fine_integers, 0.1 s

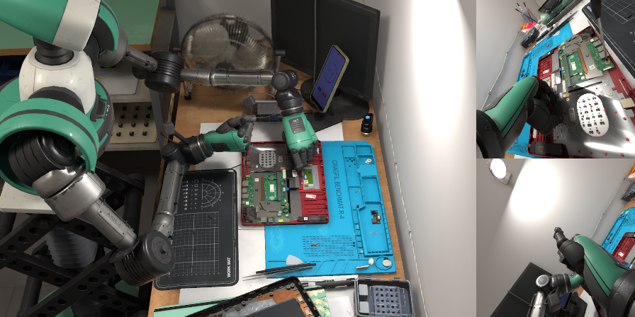R 448 99 215, 64 69 35, 70 -71 12, 0, tips 54 100 77, 23 47 56, 5 44 53, -13 42 46, -29 40 44. L 547 111 10, 1 -1 -100, -26 96 -2, 1, tips 18 -35 107, 18 -59 108, 6 -43 74, -10 -40 66, -22 -39 60. Base. Camera 439 -1183 1246, -2 73 -68, 100 -3 -6
44849,9917,21519,-13662,-6984,-20683,0,5374,9972,7749,2262,4651,5630,494,4439,5282,-1280,4185,4639,-2901,4027,4355,54716,11084,978,-4148,31069,-247,69,1771,-3523,10654,1820,-5855,10812,628,-4330,7428,-995,-4003,6588,-2163,-3857,5958,0,0,0

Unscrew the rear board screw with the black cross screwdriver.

44091,10393,21301,-12392,-7894,-19336,0,5461,9962,7734,2283,4897,5506,486,4708,5202,-1305,4384,4574,-2920,4142,4254,54641,11161,343,-4146,31134,-52,131,1777,-3503,10594,1737,-6060,10907,622,-4332,7440,-1004,-4015,6575,-2141,-3855,5963,-19,-5,0
